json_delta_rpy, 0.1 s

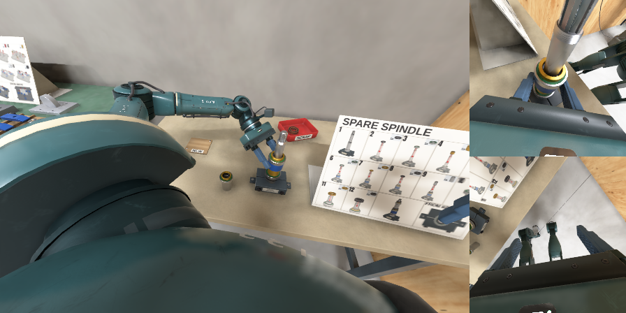R 387 -155 274, 0 0 -100, 0 -100 0, 110. L 421 223 121, -5 -82 -57, -100 7 0, 51. Base. Head 46 46. Camera 85 58 505, 48 50 -72, 72 -69 0

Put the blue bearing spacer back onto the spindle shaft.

{"left": {"position": {"x": -0.1, "y": 0.0, "z": -3.7}, "grip": 0.37}}
